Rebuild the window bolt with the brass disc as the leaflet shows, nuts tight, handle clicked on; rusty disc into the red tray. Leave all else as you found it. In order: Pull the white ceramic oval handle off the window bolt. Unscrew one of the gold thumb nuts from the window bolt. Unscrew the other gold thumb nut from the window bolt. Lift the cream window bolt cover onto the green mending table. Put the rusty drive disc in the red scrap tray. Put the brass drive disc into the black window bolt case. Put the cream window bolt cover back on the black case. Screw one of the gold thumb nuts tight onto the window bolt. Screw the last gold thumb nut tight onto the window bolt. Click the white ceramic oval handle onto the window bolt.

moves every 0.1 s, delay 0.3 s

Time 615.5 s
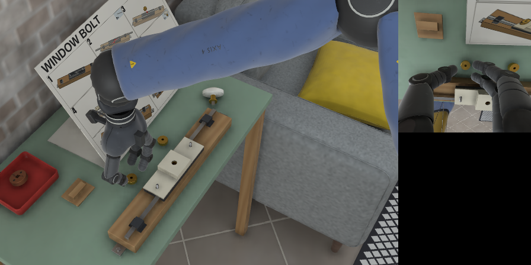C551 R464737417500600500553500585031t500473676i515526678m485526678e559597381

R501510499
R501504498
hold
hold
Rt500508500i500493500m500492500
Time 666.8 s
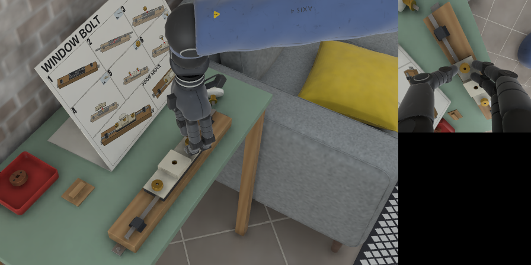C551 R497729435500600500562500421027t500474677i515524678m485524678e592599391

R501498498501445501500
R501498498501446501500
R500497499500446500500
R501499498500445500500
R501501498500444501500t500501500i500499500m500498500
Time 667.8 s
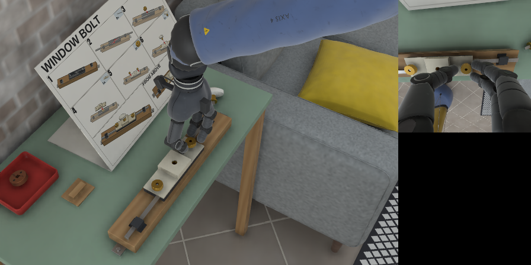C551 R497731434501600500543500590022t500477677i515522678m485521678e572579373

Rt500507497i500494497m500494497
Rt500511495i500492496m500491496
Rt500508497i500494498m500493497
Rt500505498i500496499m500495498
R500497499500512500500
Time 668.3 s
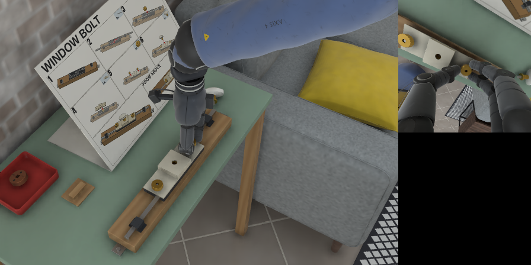C551 R498732434500600499514501599015t500481676i515519677m485518678e571578372

R500497499500534500500
R500498499500549500500t500506498m500493498
R500497500500554500500t500507497i500494498m500492497
R500497500500555499500t500509497i500493498m500491497
R501497499500556499500
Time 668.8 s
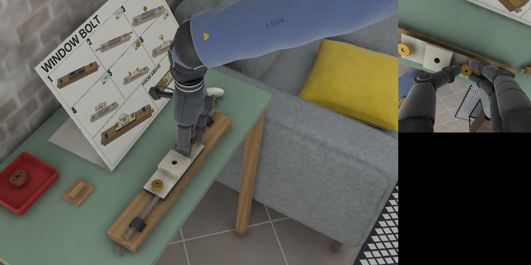C551 R497732434500600500545500589015t500481676i515519677m485519678e576581376

R501497499500556500500
R501497499500555500500t500510496
R501497499500555500500
R501497499500555499500
R502497499500554499500
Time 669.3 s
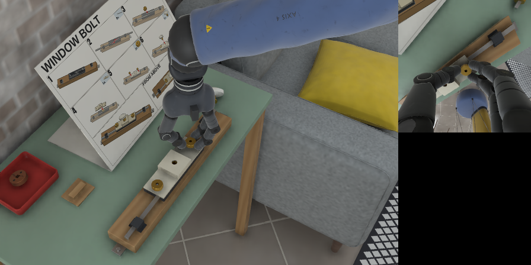C551 R497732435500600500600501509014t500481676i515518677m485517678e586591386

R502497498500553500500
R502497498500553500500
R502497498499552500500
R502497498499551500500
R502497498499551500500
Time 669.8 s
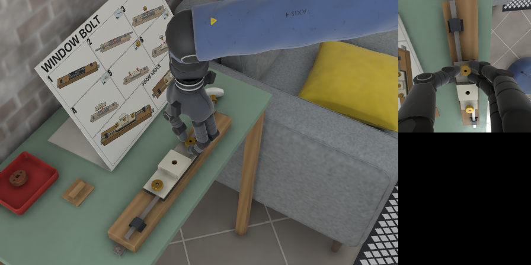C551 R497732435499600500561501421014t500480676i515517677m485517677e593602394

R501497498500551499500
R501497497500551499500
R501497497500550500500
R501497497499550500500
R501497497499551500500
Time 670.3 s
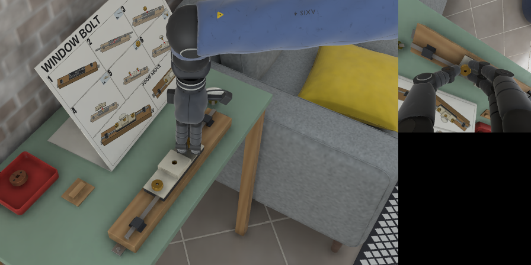C551 R498732435500600500472500404014t500480676i515517677m485517677e598612399

R501497497500551500500
R501497497500551500500
R500497497500550500500
R500497497499549500500
R500497497499548500500
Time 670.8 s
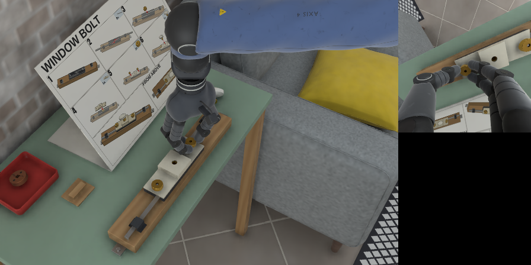C551 R498732435500600500406500466014t500480676i515517677m485517678e601620402

R500497498500548500500
R499497498500548500500
R499497498500548500500t500505498i500497499m500496499e498513504
R500497498500549500500t500501500i500500501m500500501
R500497499500544500500t500499500i500501500m500502500
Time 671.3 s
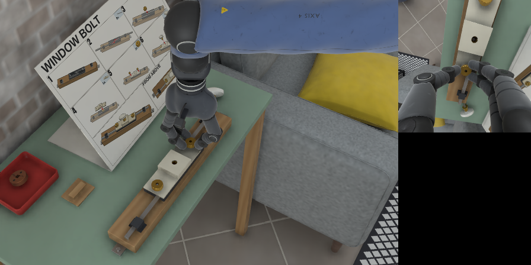C551 R498732434500600500415500553014t500481676i515517677m485518678e601626404

R500497499500524500500t500497500i500503500m500503500
R500497499500501500500t500496499i500504499m500503499e496494498
R501495499500476500500t500497500
R502493499500459500500i500503500m500503500
R502493499500451500500t500499500i500503500
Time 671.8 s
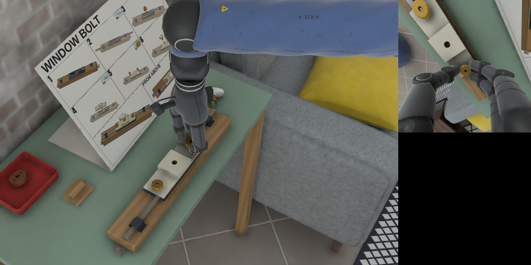C551 R498732434500600500465500594019t500478676i515520678m485521678e601628405

R501494499500450501500t500499500m500502500
R501496499501450500500
R501497500501450500500
R501497500500450500500
R501498500500450500500
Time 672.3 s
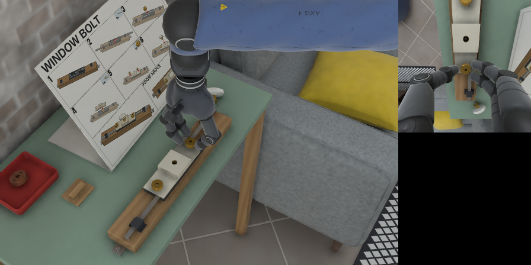C551 R498730434500600500410500543026t500475676i515524677m485524678e601621403

R501498500501450500500
R501498499500450501500t500499500
R500497499500450501500
R500498499501450500500
R500498499501450500500
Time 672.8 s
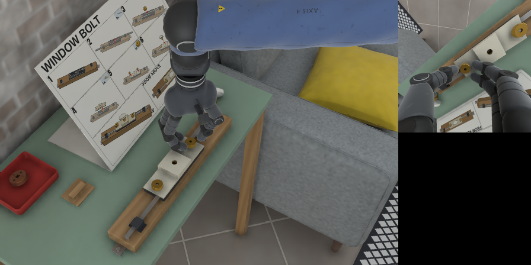C551 R498730435500600500412500453027t500475676i515524677m485524678e599614400

R500498499500449500500
R500498499500448500500
R500498499501447501500
R500498499501448501500
R501498499500448500500
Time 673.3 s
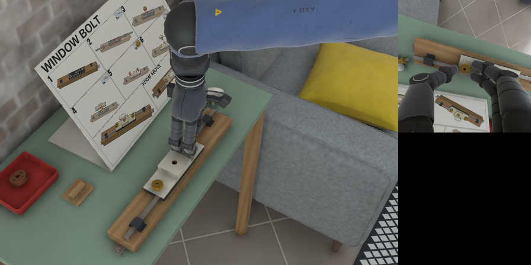C551 R498729435500600500485500401027t500474676i515524677m485524678e594604395

R500498498500448500500
R500498499500447501500
R500498498500446501500
R500498498501446501500
R500497498501445501500
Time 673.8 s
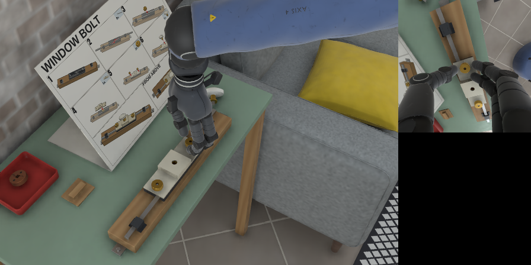C551 R497730435500600500573499432028t500474676i515524677m485524678e588594388

R501497498500446500500
R501498498500446500500
R501500498500445501500
R502501498500444501500
R502502499500443501500t500504500i500496500m500496500e478493487
